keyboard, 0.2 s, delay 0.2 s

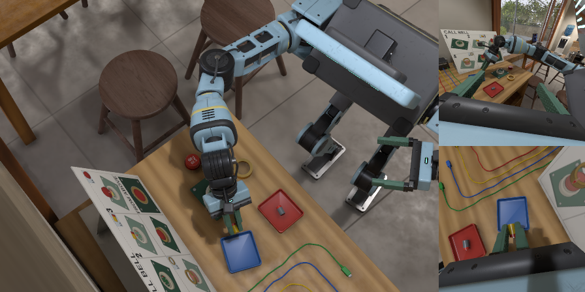R 31 1607 526, 21 84 -50, -92 -1 -40, 14. L 381 1427 636, -96 19 21, 23 10 97, 110. Base. Camera 2481, -1 90 43, 100 1 0

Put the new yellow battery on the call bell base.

R> a15 r2 w39 q5 l1 x7
